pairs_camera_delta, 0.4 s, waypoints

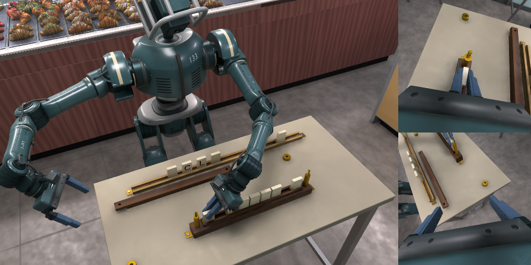R -349 216 963, 67 53 52, 4 68 -74, 110. L 28 258 1050, -58 74 33, -38 -61 69, 11. Base. Camera 1834, -3 -74 -67

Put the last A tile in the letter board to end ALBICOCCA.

R: position x=+0 y=+0 z=+0 | L: position x=+0 y=+1 z=+1 rotation rx=+0.1 ry=+0.1 rz=-0.2 grip=+19 | base forward=+0 left=+0 turn_left=+0.0
